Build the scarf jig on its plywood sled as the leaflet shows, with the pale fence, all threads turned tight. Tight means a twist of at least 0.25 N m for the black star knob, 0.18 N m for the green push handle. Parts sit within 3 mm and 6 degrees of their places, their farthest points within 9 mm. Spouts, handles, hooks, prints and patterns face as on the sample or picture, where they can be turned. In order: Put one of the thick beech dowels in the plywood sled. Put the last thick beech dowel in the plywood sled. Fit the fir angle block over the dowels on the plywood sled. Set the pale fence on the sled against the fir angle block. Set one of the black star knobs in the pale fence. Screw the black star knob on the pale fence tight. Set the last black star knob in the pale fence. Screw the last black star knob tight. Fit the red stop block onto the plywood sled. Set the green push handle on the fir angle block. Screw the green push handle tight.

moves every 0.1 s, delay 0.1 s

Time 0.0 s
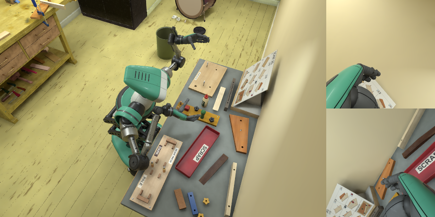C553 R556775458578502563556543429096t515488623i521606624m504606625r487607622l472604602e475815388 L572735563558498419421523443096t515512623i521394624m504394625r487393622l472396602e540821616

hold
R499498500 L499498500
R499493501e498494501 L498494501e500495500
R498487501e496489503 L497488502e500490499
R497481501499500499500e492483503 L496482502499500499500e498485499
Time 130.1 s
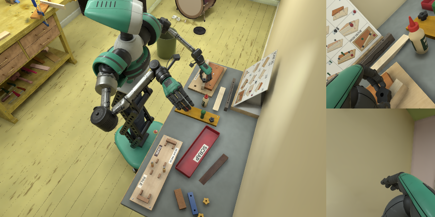C553 R537686401568557453500437422096t515488623i521606624m504606625r487607622l472604602e444709394 L587817559499600499417500556029t515475624i524432625m506432625r490457556l478458551e508744627

hold
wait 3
L500500500t500481495i499509498m500509497r500500501l500500501
L500502500500501500500t501473491i498513496m500512495
L500503500500503500500i498513496m500512495
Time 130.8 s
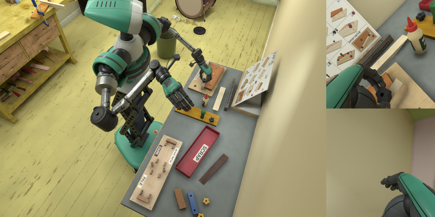C553 R537686401568557453500437422096t515488623i521606624m504606625r487607622l472604602e444709394 L587817559499600499418500557028t516475624i524432625m506432625r490457556l478458551e508744627

L500504500500505501500t502472490i498514496m500513495r500500499
L500504500500510501500m500513496
L500504500500515500500l501500499
L500504500500519500500
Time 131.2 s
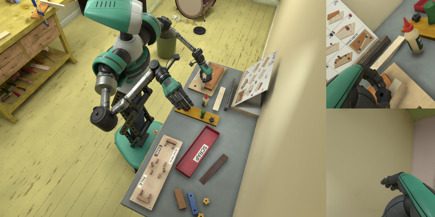C553 R537686401568557453500437422096t515488623i521606624m504606625r487607622l472604602e444709394 L587817559499600499423499563027t515474624i524433625m506433625r490457556l478458551e510742628

L500504501500520501500
L499504501500520501500
L499504500501520500500
L500504500501520500500
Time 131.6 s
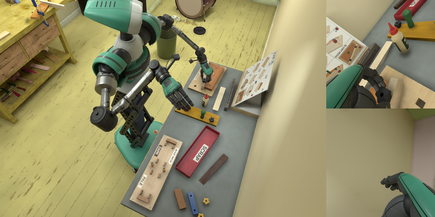C553 R537686401568557453500437422096t515488623i521606624m504606625r487607622l472604602e444709394 L587817559499600499442500582027t516474624i524433625m506433625r490457556l478458551e514739627

L500504500500521501500
L499504500500521501500
L499504500500520501500
L500504500500520501500
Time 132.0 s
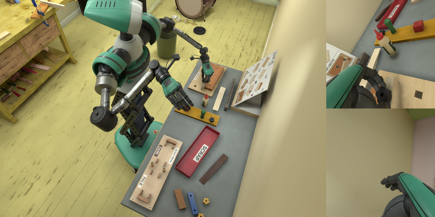C553 R537686401568557453500437422096t515488623i521606624m504606625r487607622l472604602e444709394 L588817559499600500465500594027t516474624i524433625m506433625r490457556l478458551e516743624

L499504500500521500500
L499504500500521500500t499472491m500512496
L499504500500521501500
L499504500501521501500
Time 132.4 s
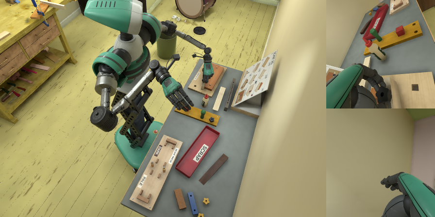C553 R537686401568557453500437422096t515488623i521606624m504606625r487607622l472604602e444709394 L588817559500600500496500600027t517475624i524433625m506434625r490457556l478458551e520746619

L499504500501521501500
L499504500500517500500
L499504500500512500500t496472490m500511496
L498504501500509501500
